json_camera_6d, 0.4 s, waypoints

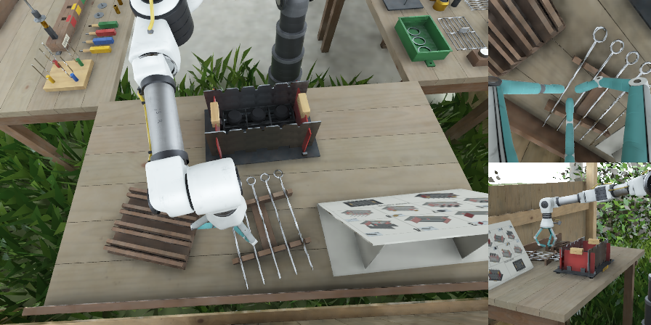R -31 166 645, 4 45 89, 97 -25 8, 22, tips 0 -17 167, 15 9 167, -15 9 168. Base. Camera 697, -4 -45 -89
{"arm": {"position": [-0.031, 0.166, 0.645], "rotation": [-0.258, -0.860, 0.440, 0.965, -0.249, 0.080], "gripper": 0.022, "thumb": [0.000, -0.017, 0.167], "index": [0.015, 0.009, 0.167], "middle": [-0.015, 0.009, 0.168]}, "base": [0.000, 0.000, 0.000]}

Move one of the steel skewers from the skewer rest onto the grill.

{"arm": {"position": [-0.027, 0.185, 0.685], "rotation": [-0.249, -0.863, 0.440, 0.968, -0.241, 0.075], "gripper": 0.022, "thumb": [0.000, -0.017, 0.168], "index": [0.015, 0.009, 0.168], "middle": [-0.015, 0.008, 0.168]}, "base": [0.000, 0.000, 0.000]}
